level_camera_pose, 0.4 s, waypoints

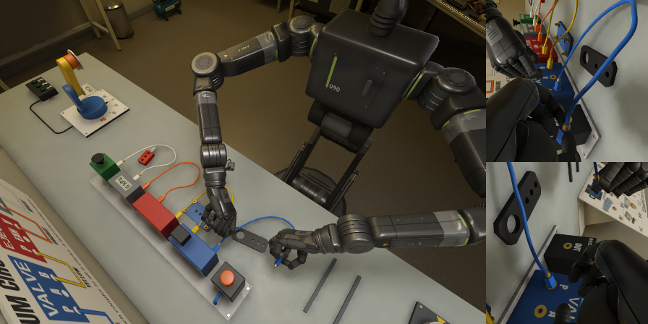R -96 707 244, -47 67 -57, 77 0 -64, 16, tips 17 26 106, 17 69 108, 6 44 73, -10 41 63, -22 39 58. L 89 707 158, -45 72 -53, 76 0 -65, 2, tips 18 -35 106, 18 -60 108, 7 -45 63, -10 -43 56, -22 -42 51. Base. Camera 796, -1 82 57, 100 1 0
R476677311453567443577500436016t500500500i500500500m500500500r500500500l500500500 L522677289455572447576500435002t500500500i500500500m500500500r500500500l500500500 B500500500

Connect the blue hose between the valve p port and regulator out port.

R471674333454570446577500436016i499500500r500499502 L503687294455574450574500433000t501484490i503515491r499499500l501500500
